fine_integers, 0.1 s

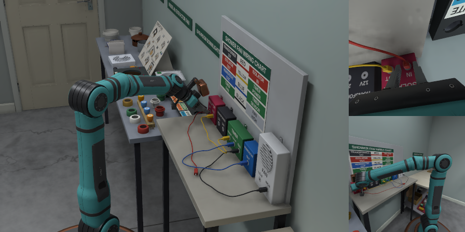R 601 412 51, 74 7 -66, -10 100 0, 32. Camera 138 -1502 1019, 14 88 -46, 99 -16 0
60067,41158,5069,-1104,22947,522,3159

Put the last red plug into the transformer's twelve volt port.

59557,40731,5408,-605,22886,290,3159
